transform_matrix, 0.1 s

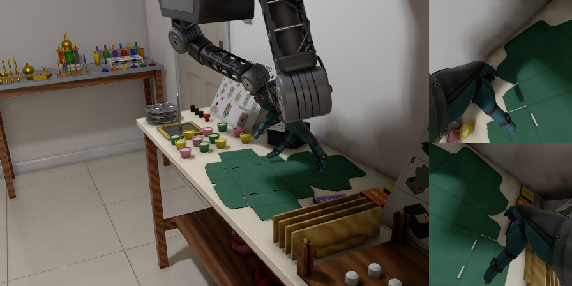R 187 -129 890, -37 -3 -93, 88 -33 -34, 96, tips 15 -29 113, 21 121 114, 4 123 115, -13 121 112. L 267 122 881, -20 7 -98, -98 5 20, 96, tips 15 22 118, 21 -111 121, 4 -111 123, -13 -111 119. Base. Camera -488 -1181 1427, 35 87 -35, 92 -40 -5
right matrix: 0.299 0.880 -0.369 0.187 0.943 -0.332 -0.026 -0.129 -0.146 -0.340 -0.929 0.890; gripper: 0.096; thumb: 0.015 -0.029 0.113; index: 0.021 0.121 0.114; middle: 0.004 0.123 0.115; ring: -0.013 0.121 0.112
left matrix: -0.065 -0.978 -0.198 0.267 -0.996 0.052 0.066 0.122 -0.054 0.201 -0.978 0.881; gripper: 0.096; thumb: 0.015 0.022 0.118; index: 0.021 -0.111 0.121; middle: 0.004 -0.111 0.123; ring: -0.013 -0.111 0.119
base: 0.000 0.000 0.000

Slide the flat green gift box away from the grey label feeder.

right matrix: 0.301 0.881 -0.365 0.187 0.943 -0.332 -0.024 -0.128 -0.142 -0.337 -0.931 0.852; thumb: 0.015 -0.027 0.114; index: 0.021 0.119 0.115; middle: 0.004 0.120 0.117; ring: -0.013 0.120 0.113
left matrix: -0.065 -0.979 -0.194 0.266 -0.997 0.053 0.064 0.124 -0.053 0.198 -0.979 0.842; thumb: 0.015 0.019 0.120; index: 0.021 -0.099 0.125; middle: 0.004 -0.099 0.125; ring: -0.013 -0.099 0.121
